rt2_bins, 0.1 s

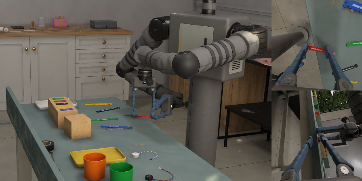R 195 -133 2, 96 29 0, 0 0 100, 30. L 285 -125 18, 5 4 -100, 73 -68 1, 66. Camera 1673 1127 598, -71 -66 -25, -69 72 3

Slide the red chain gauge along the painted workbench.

0 128 128 128 128 128 128 194 128 128 135 128 128 128 119
